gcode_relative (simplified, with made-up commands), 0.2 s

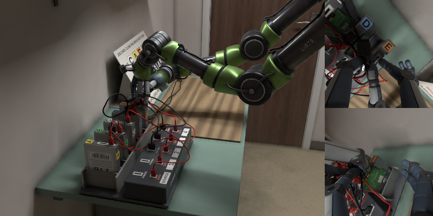R 743 5 162, 54 75 -39, 51 -66 -55, 100, tips 0 -59 146, 12 58 147, -12 58 147. L 728 43 174, 22 12 -97, 64 -77 5, 27, tips 0 9 145, 12 -20 147, -12 -51 147. Base. Camera 318 1143 690, 24 -87 -43, -96 -26 -2

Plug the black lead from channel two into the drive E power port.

T2 G91 G1 X0.0 Y0.0 Z0.0 A0.0 B0.0 C0.0 S28.5
T2 M100 (index) 0.0 5.6 -0.7
